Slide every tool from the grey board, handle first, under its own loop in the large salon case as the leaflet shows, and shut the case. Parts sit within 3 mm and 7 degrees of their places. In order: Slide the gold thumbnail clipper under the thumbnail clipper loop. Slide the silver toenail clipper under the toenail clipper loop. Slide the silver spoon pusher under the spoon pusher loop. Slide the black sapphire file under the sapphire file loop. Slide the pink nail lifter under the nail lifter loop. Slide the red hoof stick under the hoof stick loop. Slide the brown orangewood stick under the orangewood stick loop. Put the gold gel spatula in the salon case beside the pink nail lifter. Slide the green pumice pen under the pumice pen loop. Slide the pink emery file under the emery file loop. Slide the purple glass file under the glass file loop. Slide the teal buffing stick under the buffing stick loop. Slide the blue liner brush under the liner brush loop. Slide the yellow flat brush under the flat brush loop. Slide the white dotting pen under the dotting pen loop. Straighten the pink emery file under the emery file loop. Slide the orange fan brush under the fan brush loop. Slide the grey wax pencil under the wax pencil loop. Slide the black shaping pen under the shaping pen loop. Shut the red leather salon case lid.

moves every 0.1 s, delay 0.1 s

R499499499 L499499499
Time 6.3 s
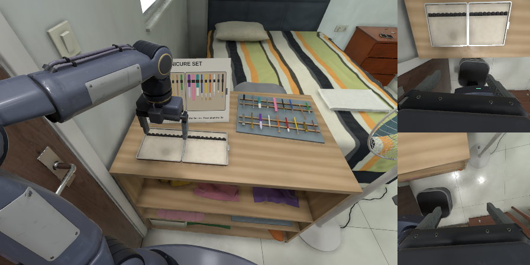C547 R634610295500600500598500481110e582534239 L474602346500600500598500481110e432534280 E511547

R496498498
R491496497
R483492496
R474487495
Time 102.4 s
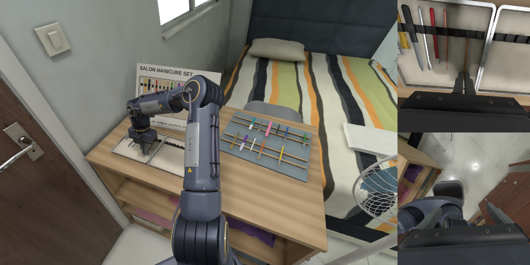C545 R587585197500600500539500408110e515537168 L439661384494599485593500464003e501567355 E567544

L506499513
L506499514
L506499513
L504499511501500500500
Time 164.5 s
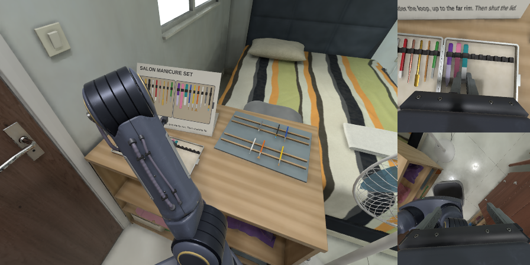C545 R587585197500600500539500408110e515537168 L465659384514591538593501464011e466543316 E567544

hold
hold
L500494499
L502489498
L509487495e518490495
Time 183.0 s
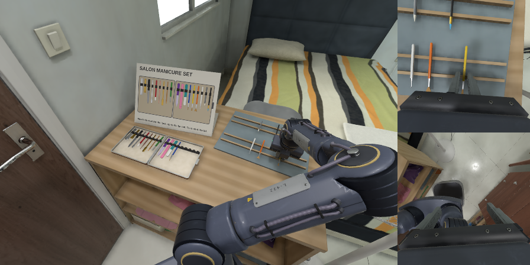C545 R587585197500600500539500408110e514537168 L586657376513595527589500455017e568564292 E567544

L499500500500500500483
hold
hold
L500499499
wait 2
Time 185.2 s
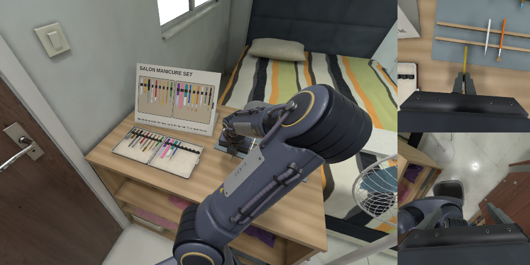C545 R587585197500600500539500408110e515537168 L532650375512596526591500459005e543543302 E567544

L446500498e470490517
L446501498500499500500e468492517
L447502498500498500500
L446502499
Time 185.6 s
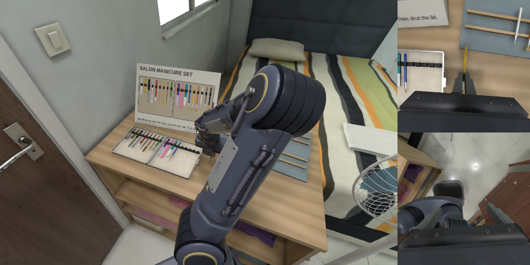C545 R587585197500600500539500408110e515537168 L510650374512596526592499460005e529538309 E567544

L445502499500498501500
L446503498
L448504498
L451506498500499501500e463501513
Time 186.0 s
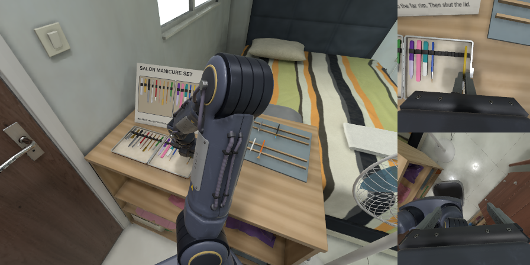C545 R587585197500600500539500408110e515537168 L488652373511596526593500462005e513536315 E567544

L457506499e478505516
L469508499500499500500e492508519
L479510499500499500500e498509520
L489512499e501509518
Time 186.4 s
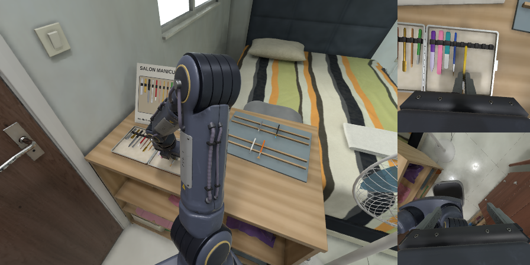C545 R587585197500600500539500408110e515537168 L473655373510596526593500463005e502538321 E567544

L496512500e503508515
L499508499e502506509
Le501502503
L500499499
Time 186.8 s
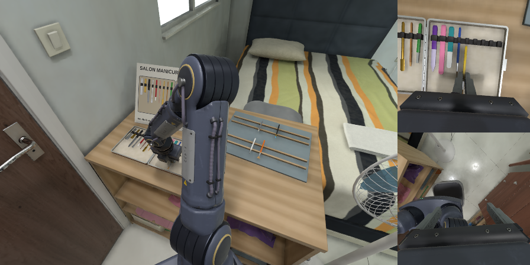C545 R587585197500600500539500408110e515537168 L471659373510596526593500464005e503541327 E567544

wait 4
L501500499
hold
hold
L500499500
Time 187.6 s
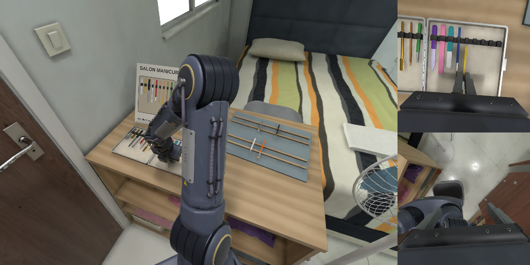C545 R587585197500600500539500408110e515537168 L471659373510596526593500464005e503541327 E567544

hold
L500500500
L500502500
L500502501499500500500
L501501501
L501500502
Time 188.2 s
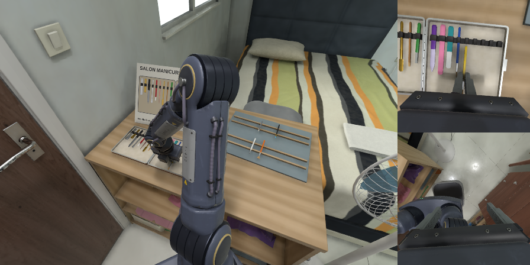C545 R587585197500600500539500408110e515537168 L471660373510596526593500464005e503541328 E567544

L502499504
L503499507
L504499509
L505500512
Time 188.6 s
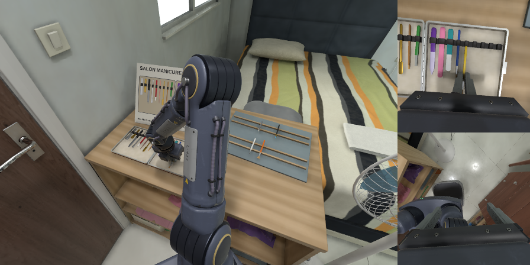C545 R587585197500600500539500408110e515537168 L472660375510596525593500464005e504542329 E567544

L506499515501500500500
L506499515
L506499513
L504499508
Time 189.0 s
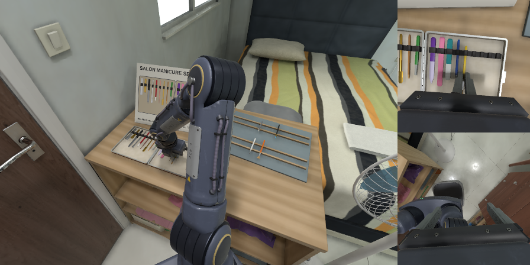C545 R587585197500600500539500408110e515537168 L474660380510596525593500464005e507544332 E567544

hold
hold
hold
hold
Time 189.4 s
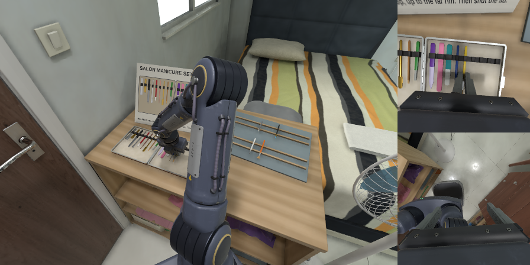C545 R587585197500600500539500408110e515537168 L475660383510596526593500464005e508545333 E567544

hold
hold
L500499500500500500510
L500499500500500500505
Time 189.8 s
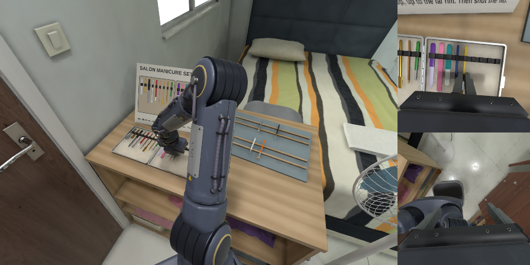C545 R587585197500600500539500408110e515537168 L475660383510596526593500464005e508545333 E567544

hold
L500499499
hold
hold
hold
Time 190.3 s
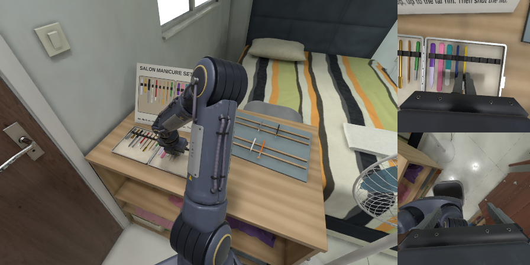C545 R587585197500600500539500408110e515537168 L475660383510596525593500464008e508545333 E567544

hold
hold
L500496500
L500490500
L507486500
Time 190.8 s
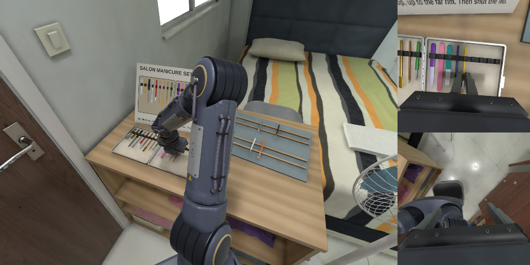C545 R587585197500600500539500408110e515537168 L475659383510596525593500464010e508545332 E567544

L516484499
L530486500500501500500
L542488501e515490479
L552490501500502500500e524494480
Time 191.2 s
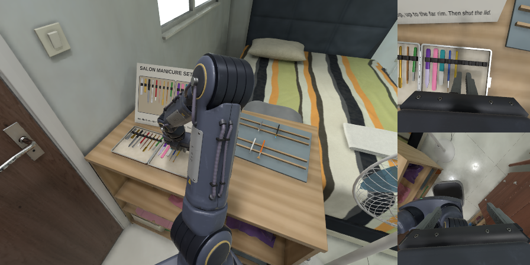C545 R587585197500600500539500408110e515537168 L484653383510596525593500463010e509540326 E567544

L555492502501502500500e529497482
L556494502e531500484
L557495502500502499500e533502485
L558495502500502499500e535505486
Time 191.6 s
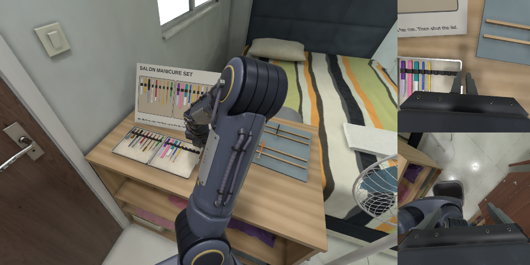C545 R587585197500600500539500408110e515537168 L506650384510596526592501461010e520539318 E567544

L557496502501502499500e534507486
L556497503
L557498503501502499500
L556499503
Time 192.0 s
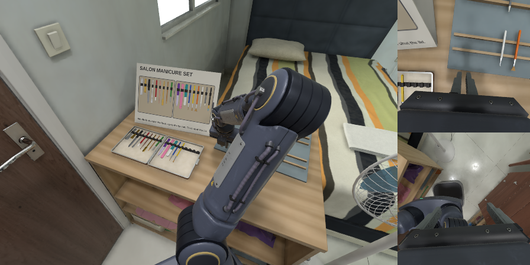C545 R587585197500600500539500408110e515537168 L530649386511596527591500459010e534542312 E567544

L556500503500502499500e532516489
L549501504
L540502504500502500500
L528503504
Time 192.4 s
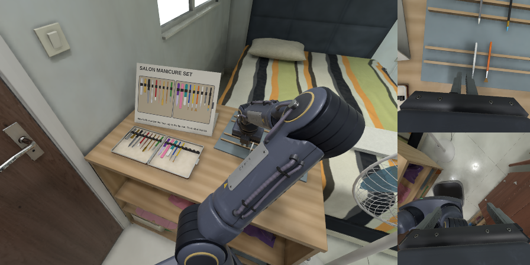C545 R587585197500600500539500408110e514537168 L551649387512596526590500457010e547548308 E567544

L518503504
L508502503
hold
hold
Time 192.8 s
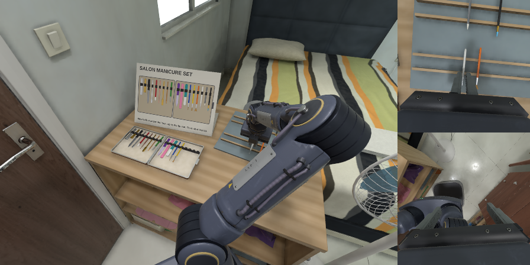C545 R587585197500600500539500408110e514537168 L558651389512596526590500456010e552552308 E567544

L499499499
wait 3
L498499500
hold
hold
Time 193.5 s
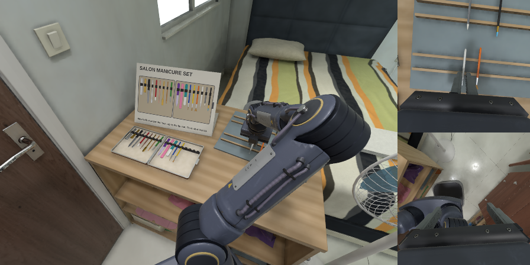C545 R587585197500600500539500408110e515537168 L558651389513596526590500456010e552551308 E567544

L499499499
hold
L499501499501500499507
L500506501
L500511502500501500500
L500512502
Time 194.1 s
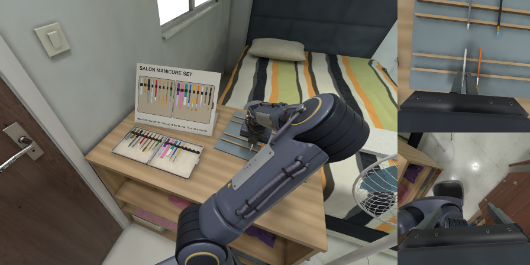C545 R587585197500600500539500408110e515537168 L558652389513595527590500456015e551551309 E567544

L500511501
L500509500
L500506500
hold
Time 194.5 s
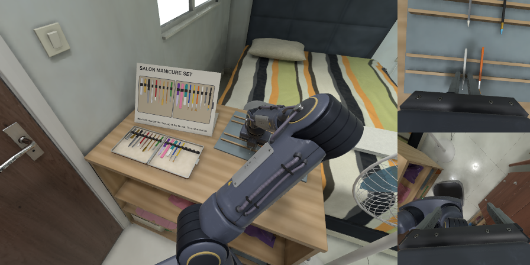C545 R587585197500600500539500408110e515537168 L558656390513596526589500455017e552553312 E567544

L499500499
L499499499
hold
L499499499500500499483
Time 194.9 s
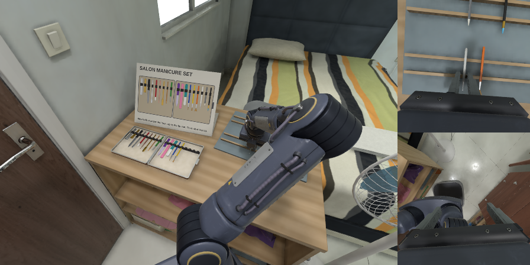C545 R587585197500600500539500408110e515537168 L558657390513596526590500455017e552554312 E567544

hold
hold
L500499500
hold
